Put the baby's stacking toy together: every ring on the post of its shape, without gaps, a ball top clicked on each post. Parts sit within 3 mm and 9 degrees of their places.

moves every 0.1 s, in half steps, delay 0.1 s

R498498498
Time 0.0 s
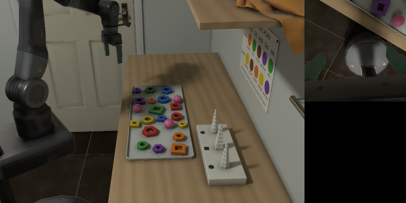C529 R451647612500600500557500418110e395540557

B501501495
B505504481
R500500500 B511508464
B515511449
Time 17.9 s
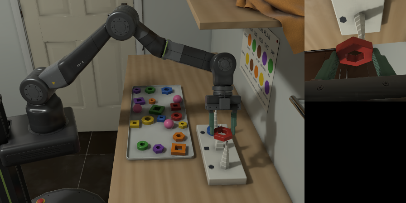C529 R556662474499590457600501498059e472579527

R511500489
hold
R498496502
R498496502
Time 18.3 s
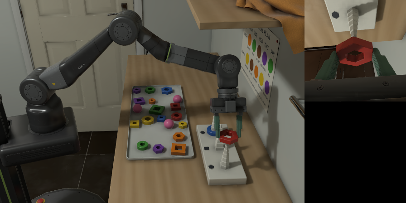C529 R558662471500590456600500500059e475582525

R498502502
R498526502
R498556502
R498582502
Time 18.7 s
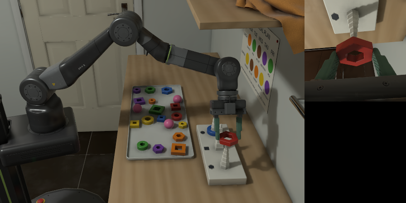C529 R558666471500590456600500500059e475583525

R498596502
R498590502
R496578502
R496552502
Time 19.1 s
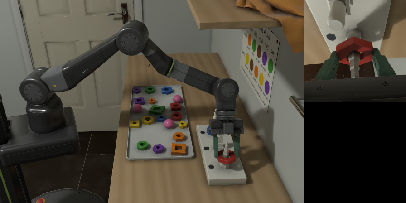C529 R558686471500590456600500500059e480591524

R498532502
R498516502
R498512500
hold
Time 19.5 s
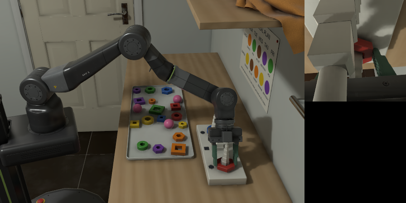C529 R558692472500590456600500500059e482595524

hold
hold
R498498500500500500516
hold
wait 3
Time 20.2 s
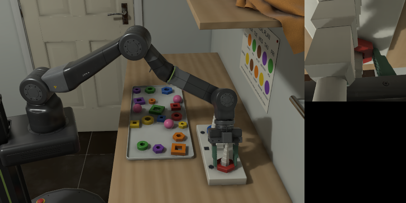C529 R558693472500590456600500500059e482596524

hold
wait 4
R498496504
hold
hold
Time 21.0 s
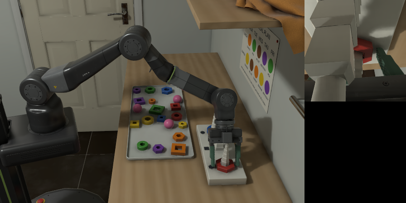C529 R558693472500590456600500500075e482596524

hold
R498474502
R496448504
R489420515
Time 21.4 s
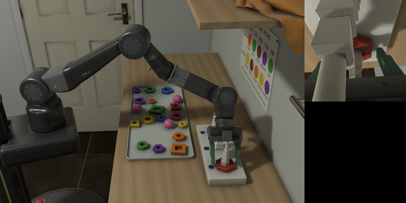C529 R558691472500590456600500500075e482595524

R481406530500502500500
R474404550500504500500
R464416565500506500497
R457430577500508500500
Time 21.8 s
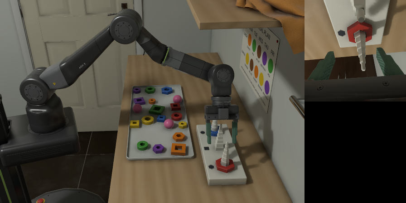C529 R554671480499590456600500498075e475582528

R450444584500508500500
R448458590500510502500
R448466594500510502500
R447476598500508500500
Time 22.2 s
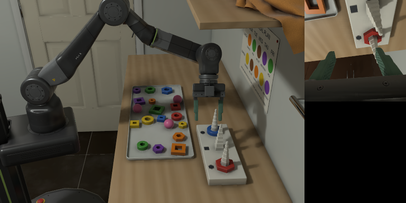C529 R545661495497590456600500493072e465569537

R445482600502508500500
R445490600502510500500
R445498598500510500500
R445504598500510502500
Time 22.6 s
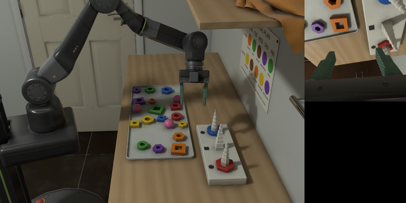C529 R533657519494590457599499485072e456561547

R445508598502508502500
R445514598502508500500
R445520596500510500500
R448526594500510500500
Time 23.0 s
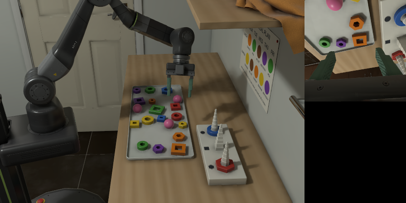C529 R521660540491590457598499479072e450557557

R448534594502508500500
R448540590502508502500
R450546586500510502500
R455556582500510500500
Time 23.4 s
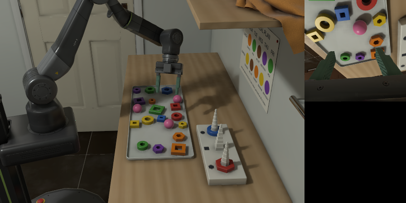C529 R510668560488590457596500473072e447558567

R457564579502508500500
R462566565502508500500
R470566550502508500500
R481552532
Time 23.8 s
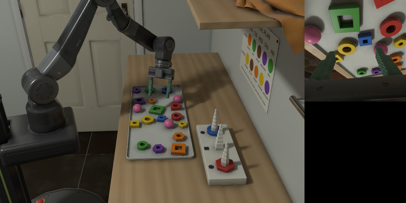C529 R502681576485590458594500467072e448563578

R488534519502502500500
R493516507
R498504500500502500500
hold
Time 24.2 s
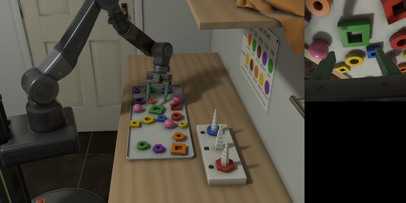C529 R500688580485590459594500465072e450568582

hold
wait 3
R498498496
hold
hold
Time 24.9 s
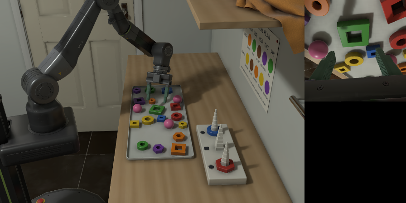C529 R500688579484590459593500464072e450568582

hold
R500526498
R500550498
R500552500
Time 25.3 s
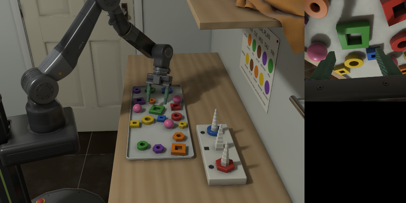C529 R500692579484590459593500464072e451569583

R498538500
R498524498
R498516498
hold
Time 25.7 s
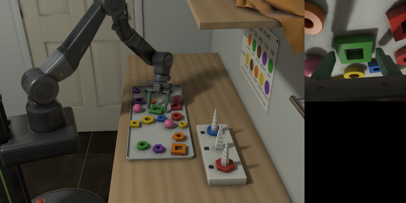C529 R500700579484590459593500464072e455574586

hold
R498498500500500500474
hold
hold
hold
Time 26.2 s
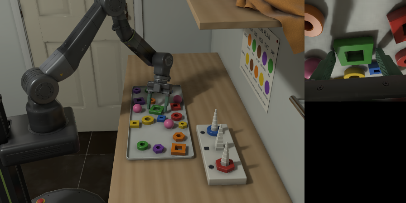C529 R500700579484590459593500464072e455575586

hold
hold
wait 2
R500476496
R505452490
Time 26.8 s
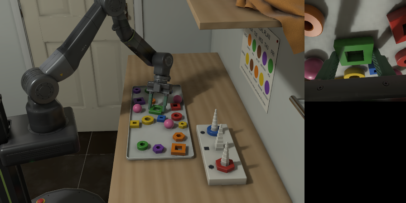C529 R500700579484590459593500464059e455575586

R519436470502498498500
R535430445500496500500
R548434430500492500500
R553444422500490500500
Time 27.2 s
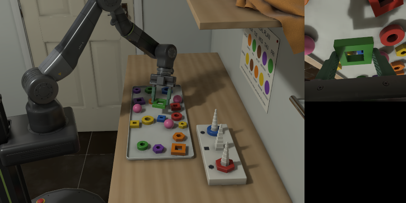C529 R506686571485590459594500466059e453568579

R555452419498490500500
R558454417498488500500
R558460417500488500500
R558462417500488498500
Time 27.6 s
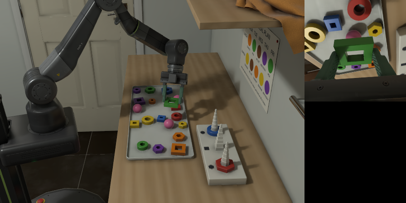C529 R518676554488590458597501475059e455565568

R558464415498488498500
R558466415498488500500
R560470415500488500500
R560470415500488498500
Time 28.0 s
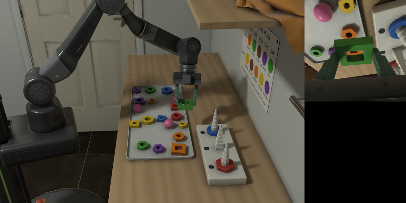C529 R529670538492590457598500482059e458565558

R560472413498488498500
R560476415498488500500
R560478413498488500500
R558482415500490498500
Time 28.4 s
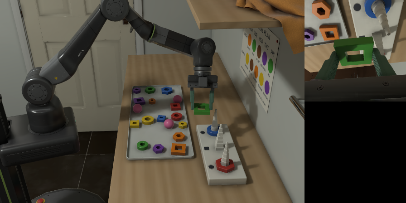C529 R544664517496590456600501492059e464569549

R555486421500490498500
R548490430498490498500
R535496449498492500500
R521500468
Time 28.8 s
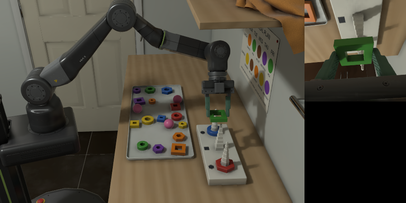C529 R556661501499590456600500499059e471575540

R509500485500498498500
hold
hold
hold
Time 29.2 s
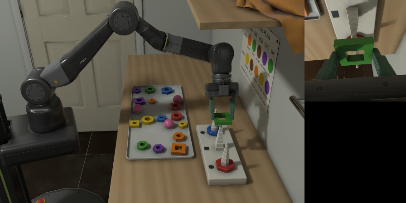C529 R558662497501590456600500501059e472578538

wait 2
R498498504
hold
R498498504
hold
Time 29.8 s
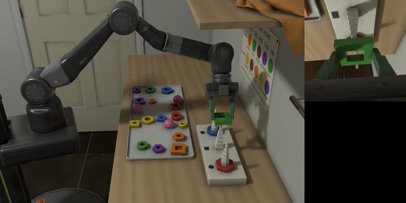C529 R558662498501590456600500500059e472578538

hold
hold
R496526502
R496558502
R498586500
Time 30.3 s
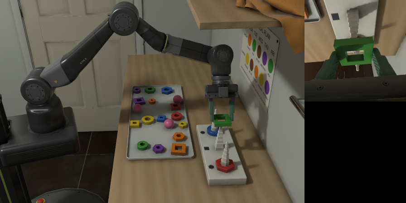C529 R558666498500590456600500500059e473578538

R500596500
R498594500
R498578502
R498552502
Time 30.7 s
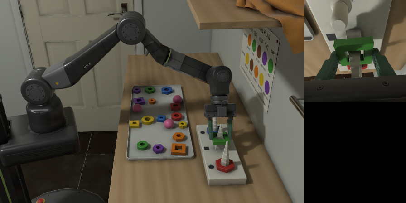C529 R558686498500590456600500500059e478587538

R498532502
R496518502
R498510500
R498502500
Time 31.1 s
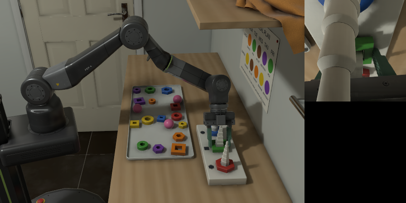C529 R558693498500590456600500500059e481591538

hold
R498498502
hold
R498498502500502500516
hold
R498498502500500500500
hold
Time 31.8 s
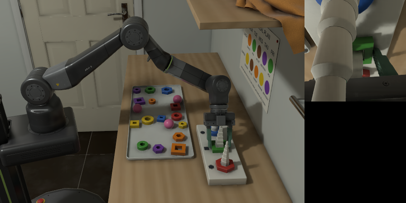C529 R558693498500590456600500500073e481592538

hold
hold
R498474500
R498446500
R498416500
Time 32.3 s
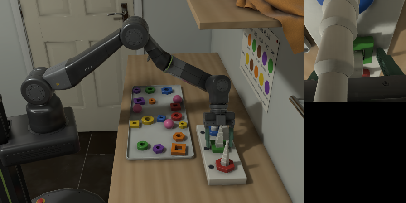C529 R558692498500590456600500500075e481591538

R494398501
R484388505500502500500
R467396507500504500492
R437428510500506500500
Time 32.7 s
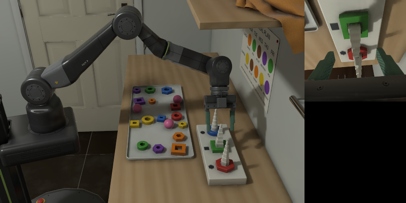C529 R557671498500590456600500500075e474580538

R408464514500508502500
R398504517500508502500
R402540517500508500500
R412566516500508500500
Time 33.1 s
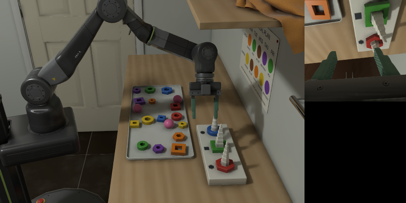C529 R540663501498590456600500495067e462566540

R423578513500510500500
R437582510500508502500
R453578508500506502500
R471558506500504500500
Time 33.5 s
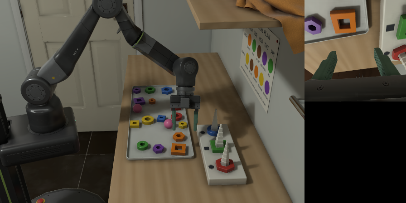C529 R524679504495590456599500488067e460564541

R484538503500504500500
R492518501
hold
hold
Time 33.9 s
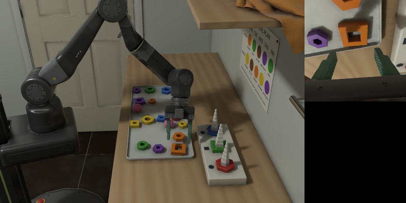C529 R520688504494590456599500486067e463567541

R498524502
R498548502
R498550502
R498536500
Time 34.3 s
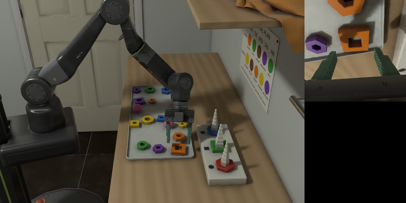C529 R520692504493590456599500486067e466570541

R498524500
R498516500
hold
hold
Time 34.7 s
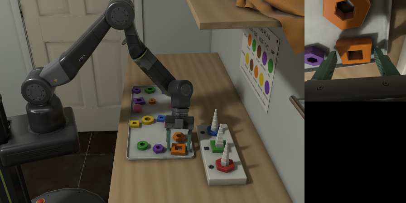C529 R520700504493590456599500486067e470574541

R498498502500500498474
hold
hold
hold
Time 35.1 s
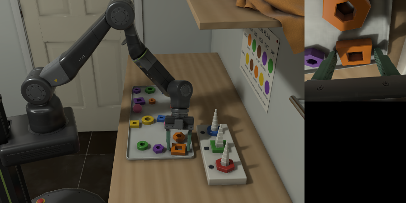C529 R520700504494590457599500486059e470574541

hold
hold
R498478500
R502452498500498500500
R514426497
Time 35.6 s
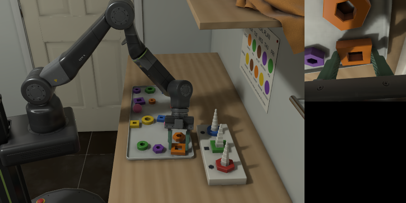C529 R520699504494590456599500486054e469573541

R528412496500496500500
R545408494500494502500
R555412491500492502500
R563418490500492500500
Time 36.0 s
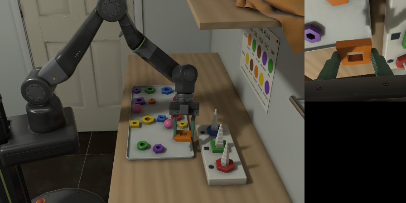C529 R526681503495590457599500489054e463566541

R567422488500492498500
R573430488498492500500
R579440487498492500500
R581460487500492500500
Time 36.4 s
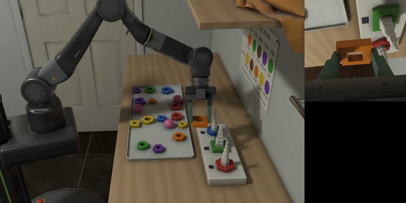C529 R541665501497590456600500495054e463567540

R573480488500494498500
R551500492500496498500
R528512496498496498500
R510510499
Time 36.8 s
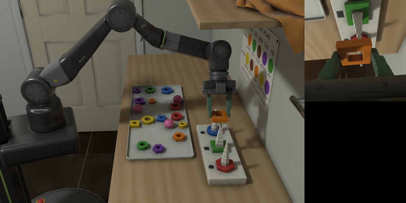C529 R556660498499590457600500499054e471576538

R502502500
hold
hold
R498524502
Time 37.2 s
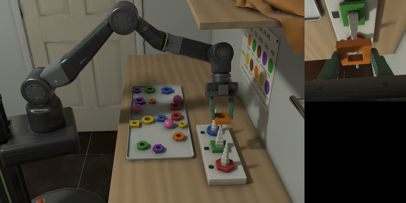C529 R558662498500590456600500500054e472578538

R498552502
R498574502
R498582502
R498580500
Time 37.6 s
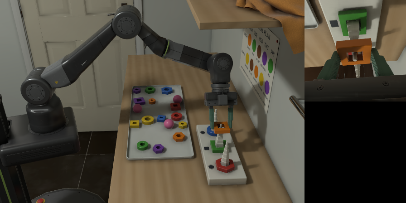C529 R558674498500590456600500500054e475582538

R498568500
R498546502
R498528502
R498514502
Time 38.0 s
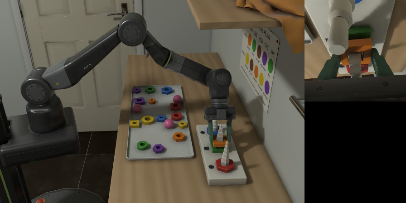C529 R558687498500590456600500500054e479588538

R498510502
hold
hold
hold
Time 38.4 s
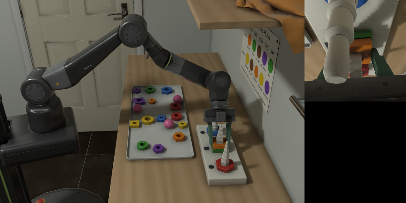C529 R558689498500590456600500500054e480590538

R498498500500500500516
hold
hold
hold
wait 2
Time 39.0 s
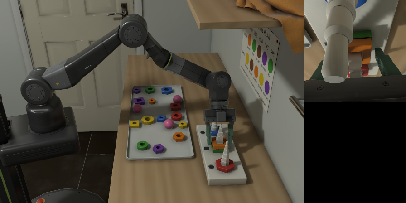C529 R558689498500590456600500500070e480590538

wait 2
R498474502
R496448502
R493418505502502500500
R487400511506504501500
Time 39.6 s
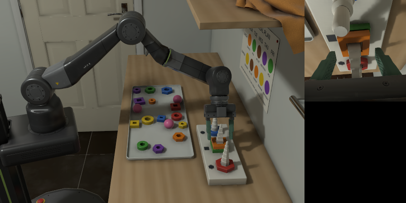C529 R558682498500590456600500500070e478587538

R470400525512508499500
R446418543518512500497
R426448562524516498500
R415478573530518499500
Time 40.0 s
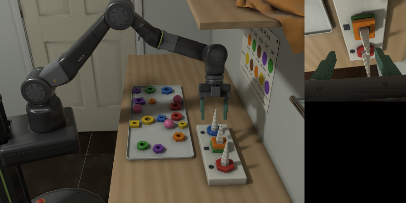C529 R550663505498594466600499494070e469574539

R411502576532520497500
R413518577532520497500
R413528575533520495500
R415534575531520495500
